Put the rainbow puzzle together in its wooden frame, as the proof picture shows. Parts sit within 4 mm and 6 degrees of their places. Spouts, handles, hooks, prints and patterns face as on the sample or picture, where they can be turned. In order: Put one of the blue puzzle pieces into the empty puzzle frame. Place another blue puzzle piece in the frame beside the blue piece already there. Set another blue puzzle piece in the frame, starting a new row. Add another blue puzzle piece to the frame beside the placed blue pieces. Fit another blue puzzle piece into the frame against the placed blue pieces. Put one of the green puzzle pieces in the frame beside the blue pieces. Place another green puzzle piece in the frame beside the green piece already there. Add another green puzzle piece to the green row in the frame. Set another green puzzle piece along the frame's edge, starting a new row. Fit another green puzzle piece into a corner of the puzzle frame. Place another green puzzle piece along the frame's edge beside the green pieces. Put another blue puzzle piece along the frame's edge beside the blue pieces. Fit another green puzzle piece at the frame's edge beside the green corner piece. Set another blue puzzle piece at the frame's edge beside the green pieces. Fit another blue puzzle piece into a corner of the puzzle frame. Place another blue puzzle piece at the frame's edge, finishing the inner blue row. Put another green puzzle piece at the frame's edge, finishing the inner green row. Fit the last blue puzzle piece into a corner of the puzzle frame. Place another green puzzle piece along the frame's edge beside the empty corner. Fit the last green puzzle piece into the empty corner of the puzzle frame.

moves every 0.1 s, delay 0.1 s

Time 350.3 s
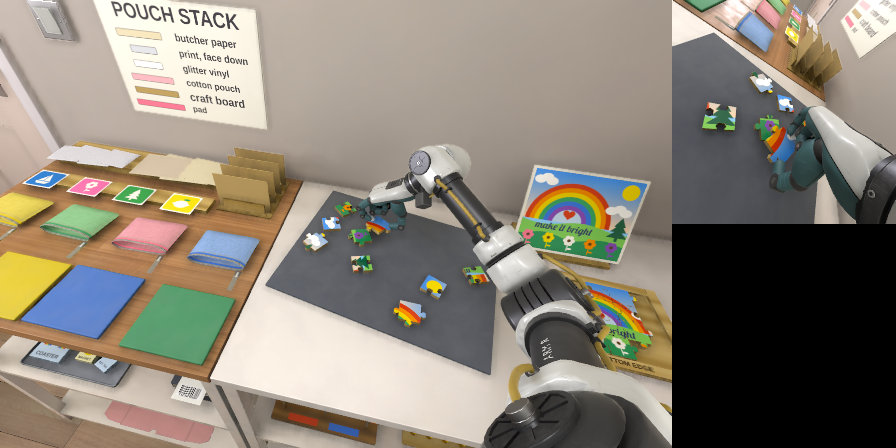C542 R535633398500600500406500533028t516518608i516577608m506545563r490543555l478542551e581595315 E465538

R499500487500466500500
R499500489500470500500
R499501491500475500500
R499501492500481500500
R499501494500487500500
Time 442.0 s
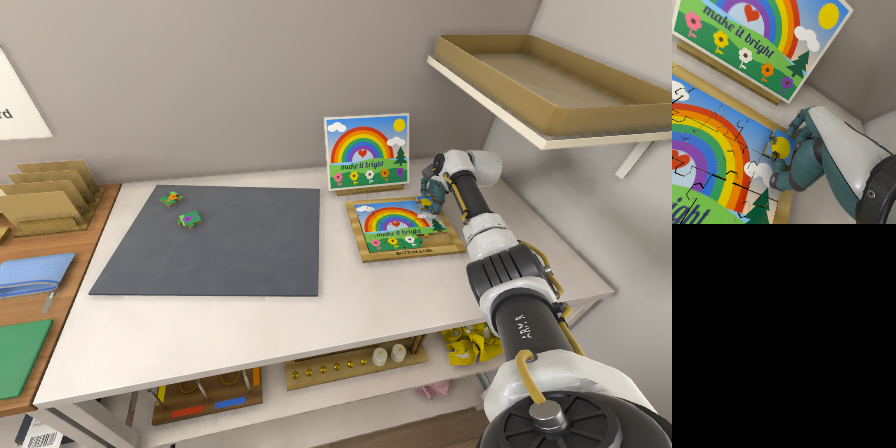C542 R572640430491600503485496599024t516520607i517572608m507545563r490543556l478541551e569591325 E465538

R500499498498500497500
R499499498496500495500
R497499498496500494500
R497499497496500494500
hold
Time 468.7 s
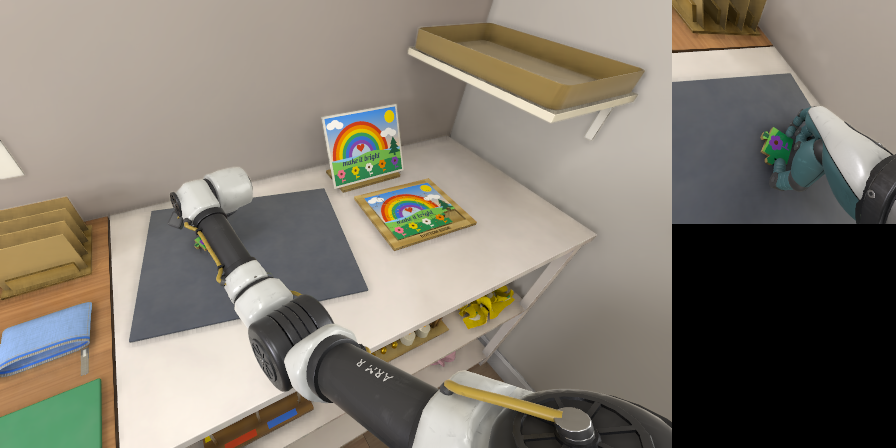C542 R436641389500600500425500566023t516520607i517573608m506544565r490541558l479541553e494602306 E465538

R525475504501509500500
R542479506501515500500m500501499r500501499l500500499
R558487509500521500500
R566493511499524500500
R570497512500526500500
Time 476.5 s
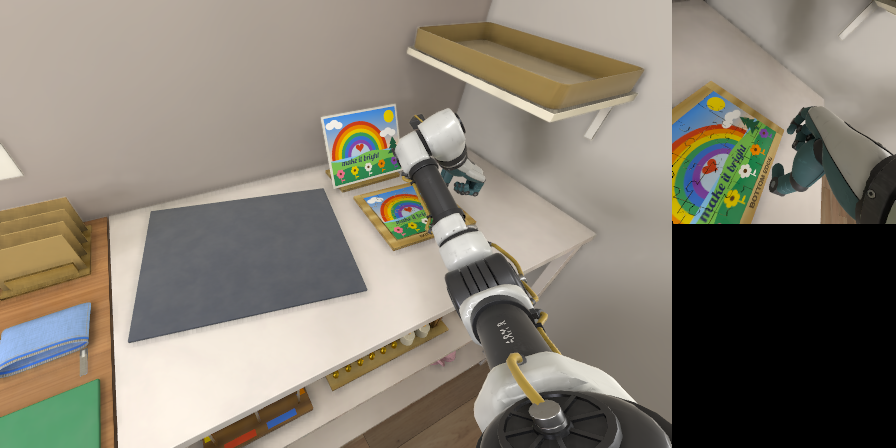C542 R579619412500600500591500541033t516513610i515581611m506543574r491540566l478539560e562597324 E465538

hold
hold
hold
hold
hold
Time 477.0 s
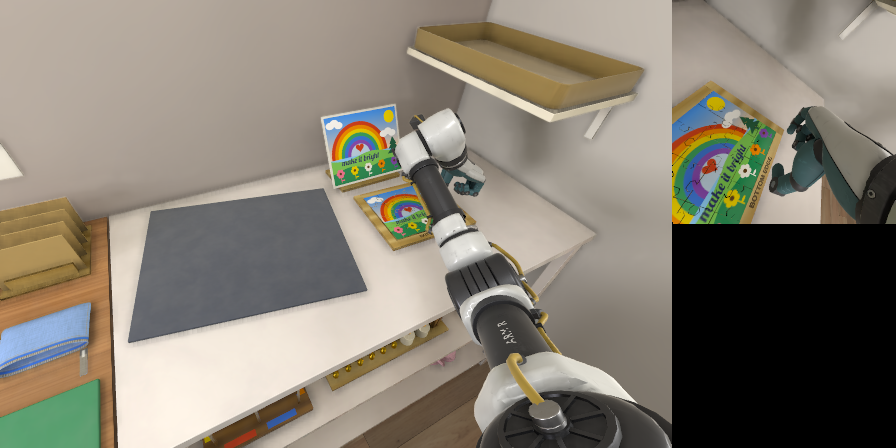C542 R579620412500600500591500541033t516513610i515581611m506543574r491540566l478539560e562597324 E465538

done
